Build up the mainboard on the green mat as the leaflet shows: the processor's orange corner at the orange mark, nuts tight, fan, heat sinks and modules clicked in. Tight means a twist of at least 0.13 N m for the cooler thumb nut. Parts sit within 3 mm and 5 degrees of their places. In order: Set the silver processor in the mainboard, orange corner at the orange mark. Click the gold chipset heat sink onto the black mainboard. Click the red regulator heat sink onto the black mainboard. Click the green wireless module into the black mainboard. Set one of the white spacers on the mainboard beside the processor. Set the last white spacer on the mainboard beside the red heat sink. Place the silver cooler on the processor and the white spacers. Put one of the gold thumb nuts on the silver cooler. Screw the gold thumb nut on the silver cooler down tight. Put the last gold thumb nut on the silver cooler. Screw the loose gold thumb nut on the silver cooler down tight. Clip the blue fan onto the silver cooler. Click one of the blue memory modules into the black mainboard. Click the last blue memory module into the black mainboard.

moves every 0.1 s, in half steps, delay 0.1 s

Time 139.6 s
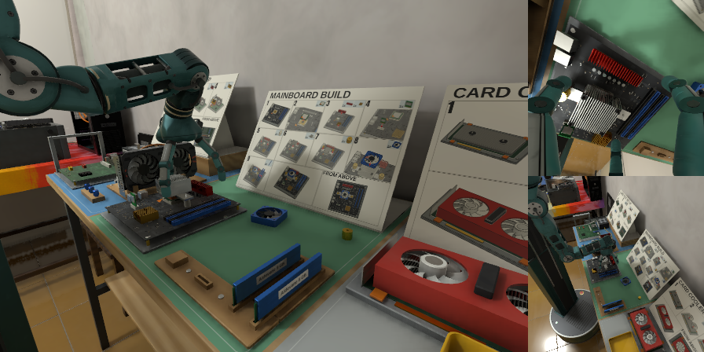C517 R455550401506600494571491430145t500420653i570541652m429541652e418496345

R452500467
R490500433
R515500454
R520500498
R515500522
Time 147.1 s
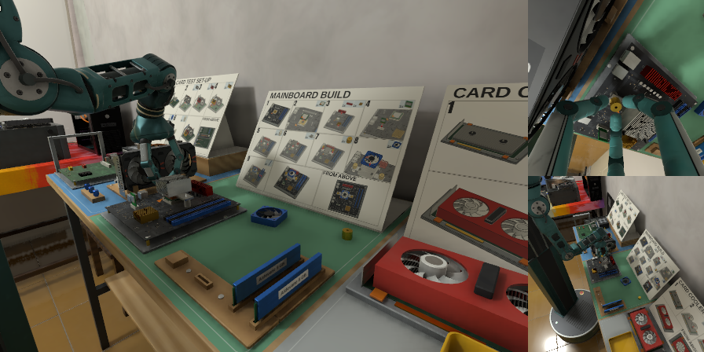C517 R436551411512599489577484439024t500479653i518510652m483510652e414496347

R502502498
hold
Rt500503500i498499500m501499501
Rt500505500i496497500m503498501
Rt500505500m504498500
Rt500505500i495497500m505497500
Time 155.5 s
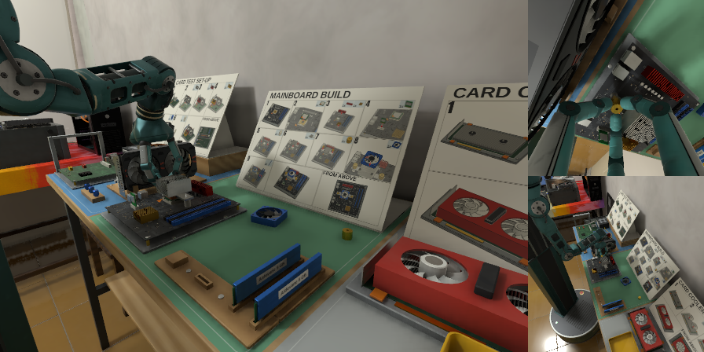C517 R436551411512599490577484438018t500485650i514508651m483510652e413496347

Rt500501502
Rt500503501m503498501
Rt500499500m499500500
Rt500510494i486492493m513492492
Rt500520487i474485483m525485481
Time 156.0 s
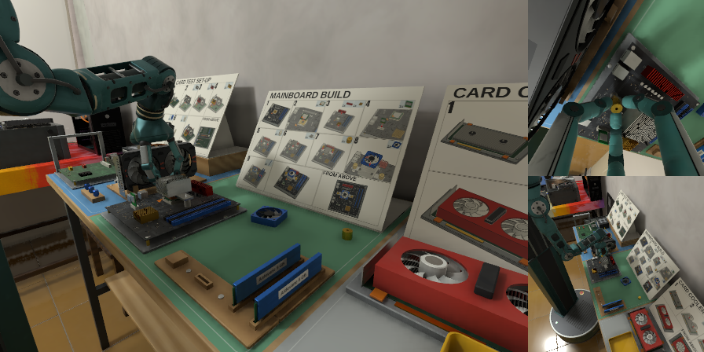C517 R436551411512599490577484438018t500484653i517510652m486508653e413496347

Rt500516491i480489488m520488487
Rt500517491i481489488m521488486
Rt500520489i477487484m524486483
Rt500523486i473484480m528484478
Rt500526483i470482476m531482474
Rt500528480i467481471m534480469
R502498502500506500500t500529479i465480469m535480468
R504498502500518500500
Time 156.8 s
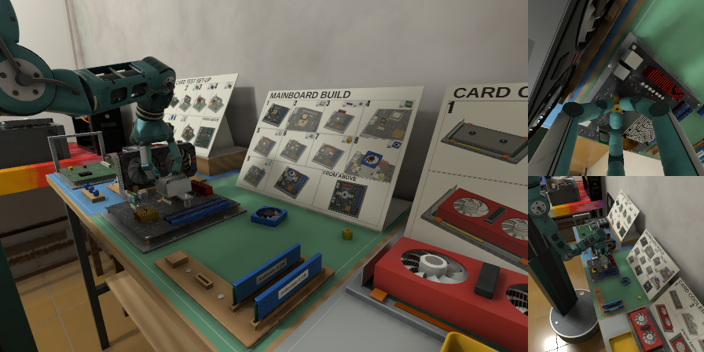C517 R436552411512599490577485438010t500488650i513507650m489506650e413496346

R504496502500526500500t500528480
R504496502500530500500
R504496502500532498500
R504496502500532498500
R504496502500524500500
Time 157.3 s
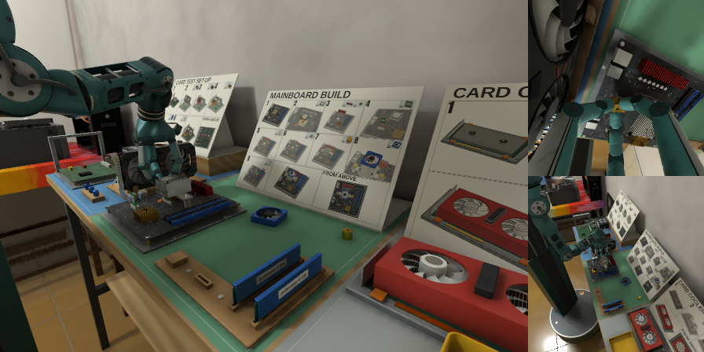C517 R436552411509599487560484422010t500488650i513508650m489506650e413496345

R504498500500514500500
hold
hold
R502500498500500500500
hold
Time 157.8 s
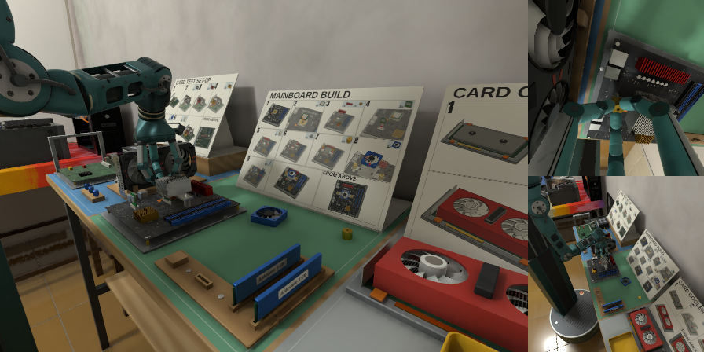C517 R436552411508599486555484418010t500489650i513508650m488507651e412496345

hold
hold
R504498500t500523485i468482474m531482474
R506496499502506502500t500510494i485491491m515492491
R506496499502504502500t500499500i500500501m500500501
R506498497502500500500t500499500i501501500m499500500
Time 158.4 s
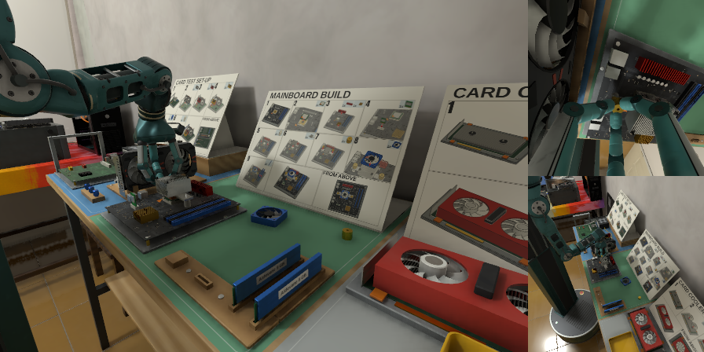C517 R436552411508599486556484418010t500489650i513508650m488507651e413496345

R506498497502490500500t500499500i502501500
R504500498500480500500t500499499i502501499m500500498
R502500498500474500500m500500499
R502500498500472500500i502501500
R502500498500472500500i501500500
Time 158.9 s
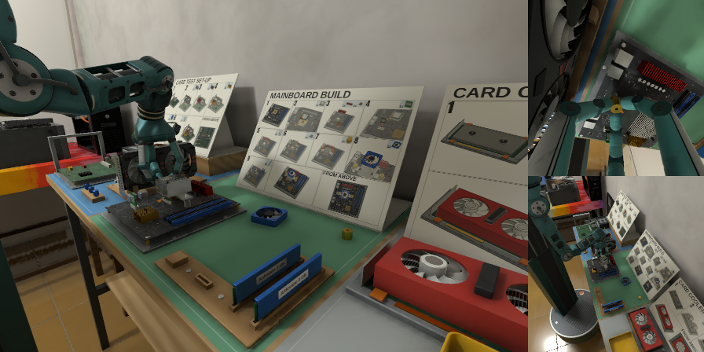C517 R436551411511599488567484428017t500485650i515509650m485508651e413496346

R500500500500474502500t500502499i499499500m501499499
R500500500500484502500
R500500498500494500500
Rt500502499
Rm502499499
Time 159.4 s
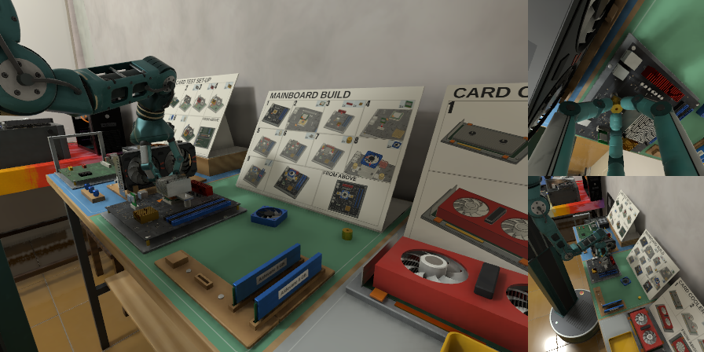C517 R436551411512599490577484439016t500485650i515509651m486508651e414496347

R502500500t500495503i501501502m497502502
Rt500494503i499500502
hold
Ri497498501
Ri496497500
Ri495497500
Rt500506498i491495496m507496497
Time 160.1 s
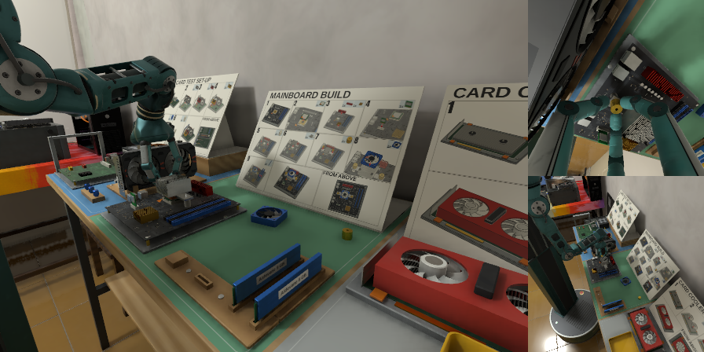C517 R436551411512599490577484439019t500480652i514508653m484509652e414496347

Rt500520490i476486482m523487485
Rt500530481i464479466m535480470
Rt500528481i462478462m537479466
Rm536479467
Ri463479464m535480468
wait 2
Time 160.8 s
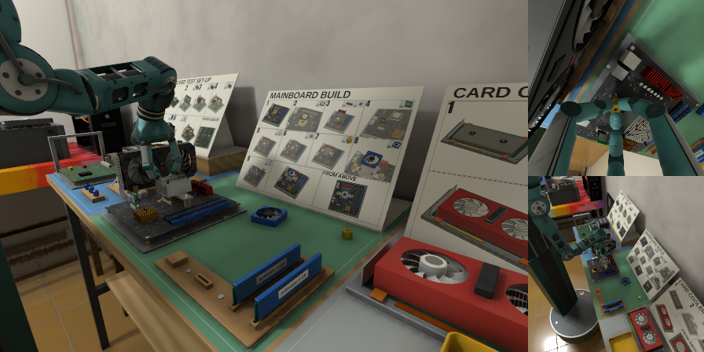C517 R437552411512599490577484438010t500487649i511506652m488507650e414496347

hold
hold
R498496500
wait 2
R498496500500512500500
R498496500500524500500
R498496500500530500500
R498496502500530500500
R500496502500530500500
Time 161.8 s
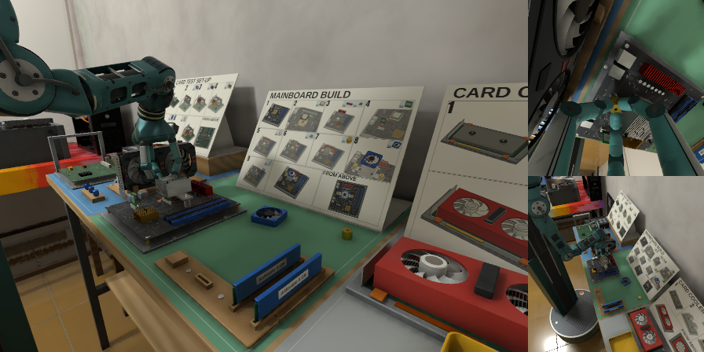C517 R437552411511599488570484430010t500487649i511506652m488507650e413496346

R500496502502530500500
R500496502502520500500
R500496500
Rt500524483m536480467
hold
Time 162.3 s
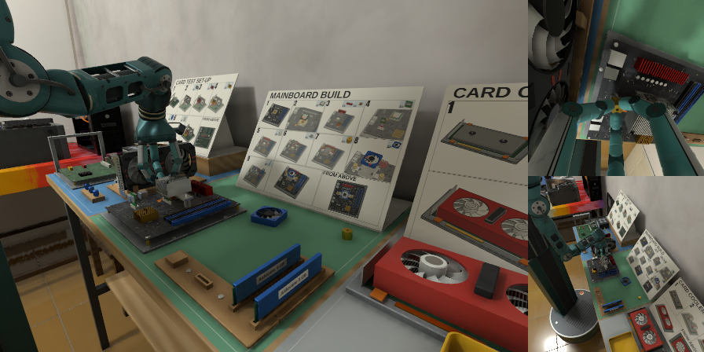C517 R436552411508599486554484417010t500489649i512507652m487507650e412496345

Rt500518489i469482475m529484478
Rt500507496i488493493m511494494
Rt500499500i501500500m500500501
Rt500499500m499501500
Rt500498500i501501500
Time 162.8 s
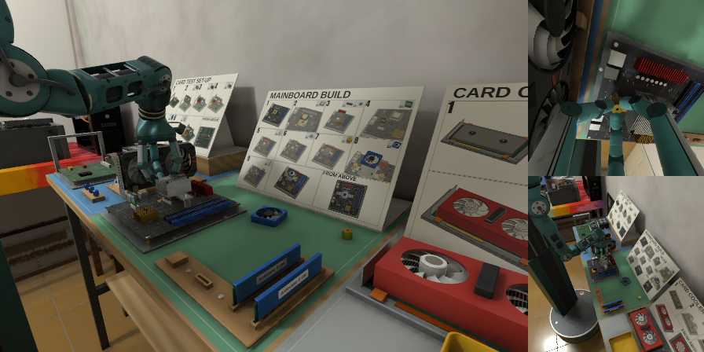C517 R436551411508599487554484417013t500487649i513508653m486508652e412496345

Rm500500499
hold
Ri501501499m501500499
R502496496t500501500
R500478498i502501499
R500456500498502500500m501499499
R515444494502510500500t500499500i503502500
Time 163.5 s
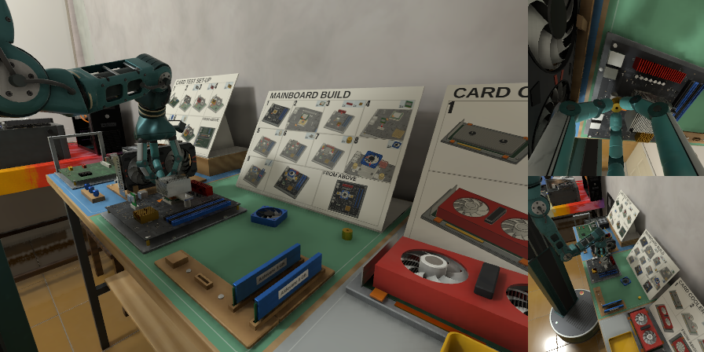C517 R436550411508599487553485417015t500486649i513508652m485509651e412496345

R538444482504520498500t500496502i503502501m499501501
R562456465508532497500t500495503m498501502
R581468452510542497500t500495503m497502502
R590482445510548497500
R592490445510548497500t500498500
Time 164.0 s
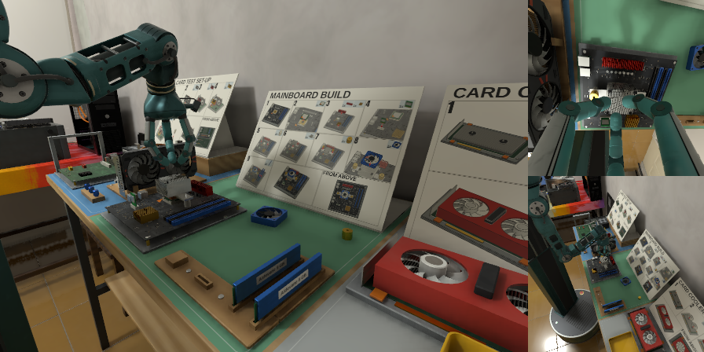C517 R448537405507599491534489406021t500482652i517510653m483510652e413496342

R593498447510548497500
R593500447510548497500t500499500
R593502447510548497500
R593502447510548499500
R595500447510548499500
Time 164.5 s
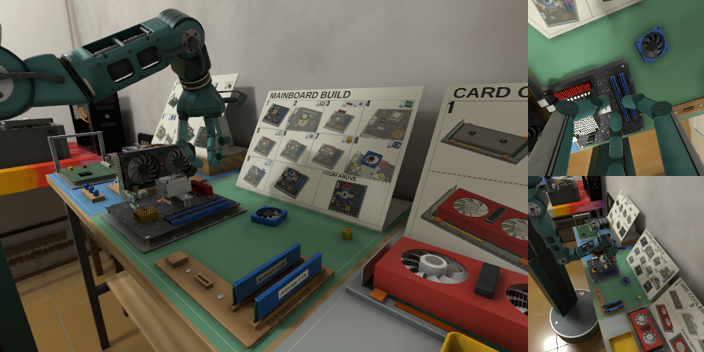C517 R473535391506600498490498401024t500480652i517510653m482510652e415496339

R595500447510548499500
R594500445510550501500
R595500447510550501500
R595500447510548503500
R593502447508548503500
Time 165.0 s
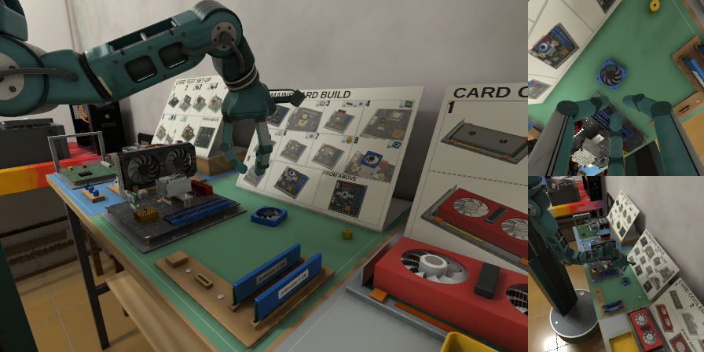C517 R497535377505600506447507415024t500479652i517510653m482510652e424495340

R593506447508548503500
R591512447508548503500
R589526448511548505500
R583540452511548505500
R574558459509544505500
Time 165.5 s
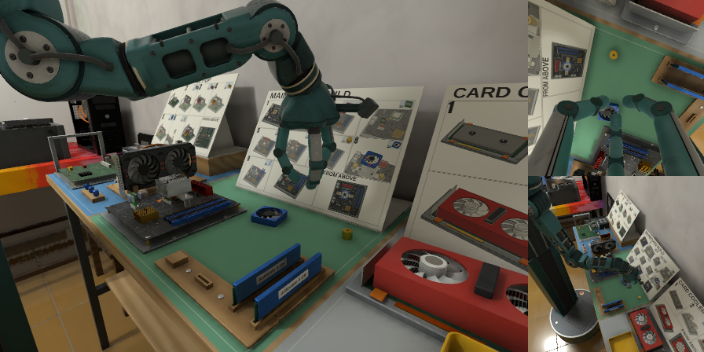C517 R522538363504599513416510447024t500479652i517510653m482510652e439491338

R561566471507540505500
R545556493504526504500
R534538514502512500500
R518518516
R505506507
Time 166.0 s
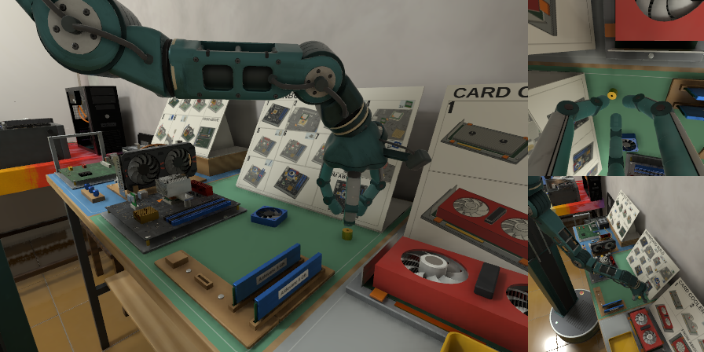C517 R537552358504598518404508473024t500479652i517510653m482510652e453484338

hold
hold
hold
hold
R500502502
